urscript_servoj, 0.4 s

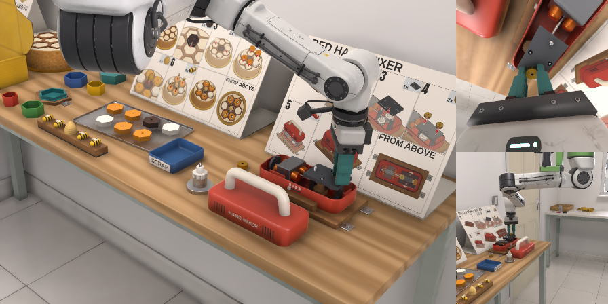R joints -32 88 115 109 100 67 149, 818 -106 86, 0 0 -100, 74 67 0, 23. Torso joints 532. Base. Camera -162 -635 722, 67 57 -48, 66 -75 3
servoj([-0.5671, 1.5386, 2.0067, 1.8992, 1.7495, 1.1683, 2.6026])
rq_move(191)
set_torso([0.532])
set_base([0.000, 0.000, 0.0000])

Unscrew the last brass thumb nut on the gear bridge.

servoj([-0.5870, 1.4927, 1.9652, 1.8999, 1.7816, 1.2225, 1.9100])
rq_move(255)
set_torso([0.531])
set_base([0.000, 0.000, -0.0002])
